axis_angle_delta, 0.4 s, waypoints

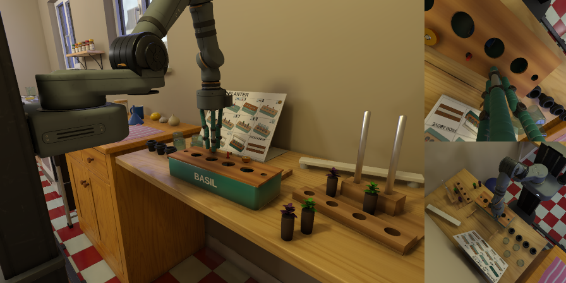R 471 -35 108, 1 0 -100, -99 14 -1, 25. Base. Camera -111 -639 370, 66 69 -28, 72 -70 -2

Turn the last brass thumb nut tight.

position: -0.1 -0.2 0.0; rotation: 0.01 -0.01 -1.00 50.5; gripper: 3.6
base: 0.0 0.0 0.0
